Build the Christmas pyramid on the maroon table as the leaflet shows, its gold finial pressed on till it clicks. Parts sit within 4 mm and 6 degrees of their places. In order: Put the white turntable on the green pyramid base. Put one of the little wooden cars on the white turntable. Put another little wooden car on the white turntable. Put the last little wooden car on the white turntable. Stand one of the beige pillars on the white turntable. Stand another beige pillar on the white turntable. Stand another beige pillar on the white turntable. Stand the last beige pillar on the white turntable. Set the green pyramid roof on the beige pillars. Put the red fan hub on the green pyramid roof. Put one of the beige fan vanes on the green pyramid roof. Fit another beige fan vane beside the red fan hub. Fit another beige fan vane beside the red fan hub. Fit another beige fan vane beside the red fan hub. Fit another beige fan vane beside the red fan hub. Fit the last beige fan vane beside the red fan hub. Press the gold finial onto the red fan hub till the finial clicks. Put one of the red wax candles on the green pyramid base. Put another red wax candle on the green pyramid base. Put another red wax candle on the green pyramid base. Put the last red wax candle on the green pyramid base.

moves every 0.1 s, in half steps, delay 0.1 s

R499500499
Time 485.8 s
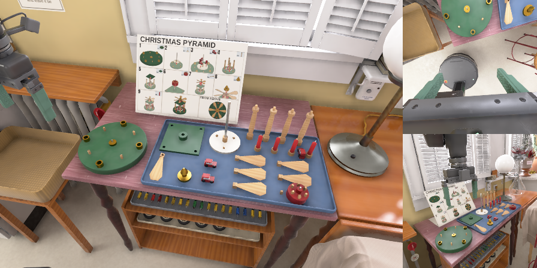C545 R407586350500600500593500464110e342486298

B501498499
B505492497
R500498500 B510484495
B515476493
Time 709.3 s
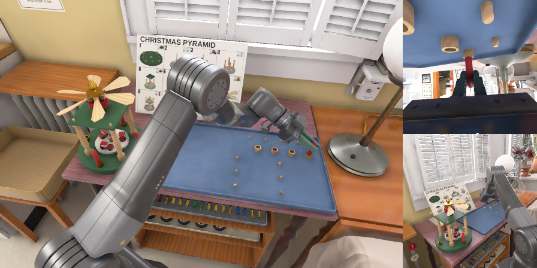C545 R595648381576547455551500586013e497570354

R422460491500488503500
R393468480500482506500
R379480474500478506500
R372488472500476506500
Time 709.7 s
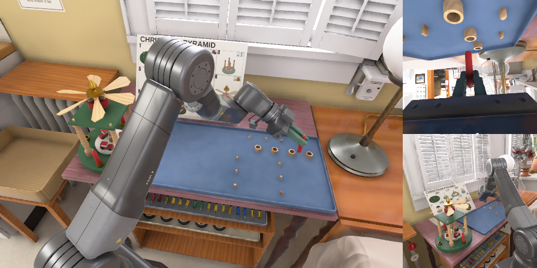C545 R581640380579548462543501590013e487557349

R369490472500476506500
R369490472500476506500
R371492471500474506500
R369492469500474506500
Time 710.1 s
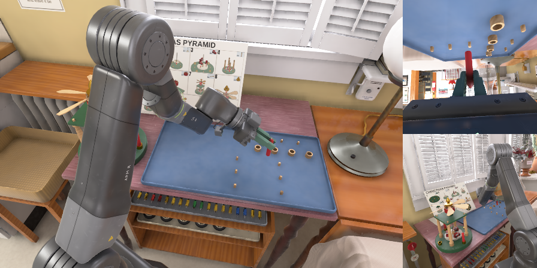C545 R553638374583551477526502597013e470541338

R369492469501474507500
R371494471501474507500
R371494471501472504500
R368494471501472504500
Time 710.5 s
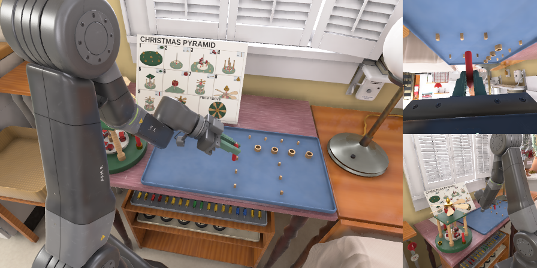C545 R525637368584554494506503600013e454531324

R369496472501472504500
R369498475500472503500
R369502481501474501500
R372504486500478500500
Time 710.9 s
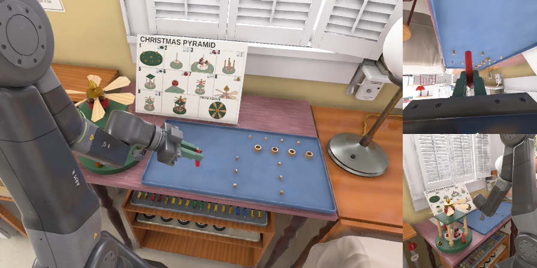C545 R497636362582556512484502599013e441526308

R376506491499480499500
R377506495499480499500
R377506495499482499500
R373502499499482499500
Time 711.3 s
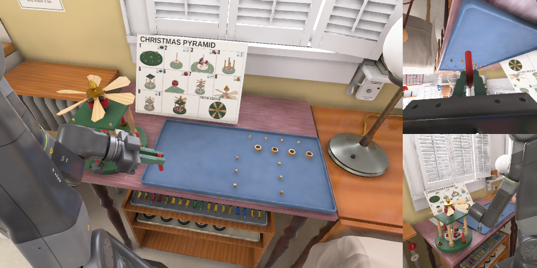C545 R470637359580554525469502595013e433525303

R367496502499482499500
R363494506499482499500
R361492510500482500500
R364492519501482499500
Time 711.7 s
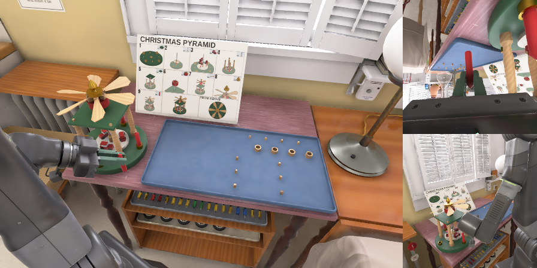C545 R442636359577553536456503590013e423526302

R366494530501482499500
R370500549501482499500
R378504566504480499500
R396506588506480497500
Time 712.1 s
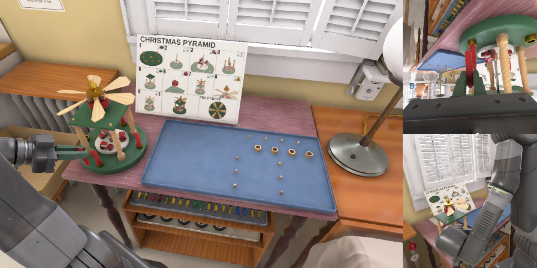C545 R413635365572551546444503583013e409530304

R421510608506480497500
R456516619506482497500
R491520619507484496500
R517522588504488496500
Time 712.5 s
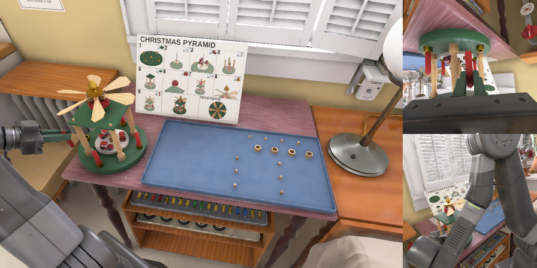C545 R396637387566548558434502575013e397537316

R533522546
R528516515
R513508505501498501500
hold
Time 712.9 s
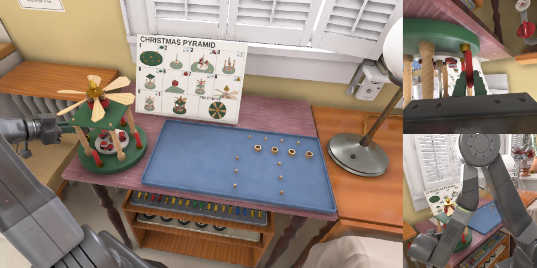C545 R400641399564545562430501571013e397539325

hold
R500502500499490499500
R496498501499476499500
R491496503499460499500
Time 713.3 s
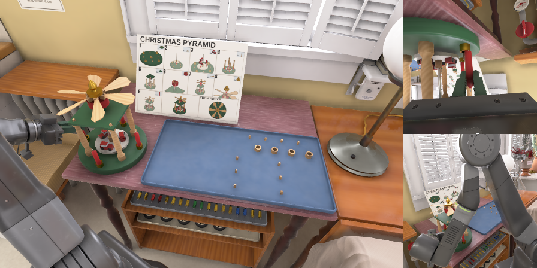C545 R400641399562545565427501568013e398539324

R489496503499450499500
R503504497500464500500
R517510495
R514508498
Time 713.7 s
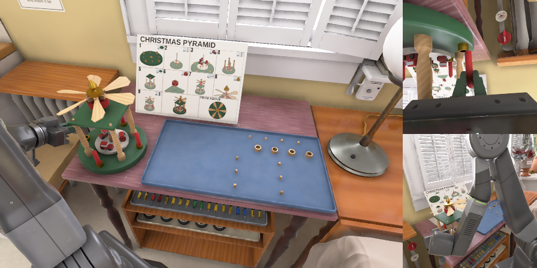C545 R399641399541545580411502545013e406535322

R510508499497500500500
hold
hold
hold
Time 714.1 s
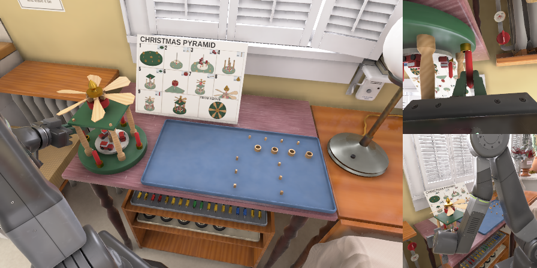C545 R400641399539544581410501543013e407535322

R511506497
R516504496497502497500
R514506498
R508510500
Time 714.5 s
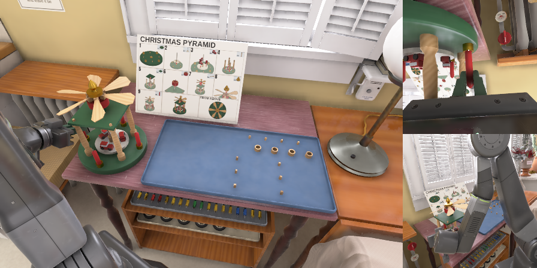C545 R401641398540544580410502543013e407535322

R506514500
R503500500500500500500
R504498499497500500500
hold
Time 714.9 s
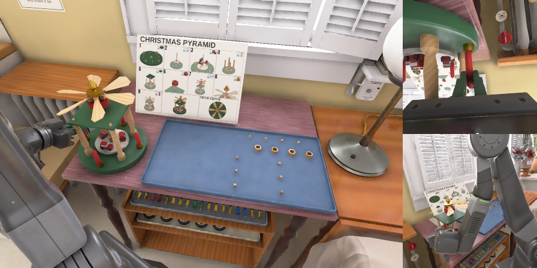C545 R401641398539544581410502543013e407535322

hold
hold
hold
R503492500500502500500
R503486500
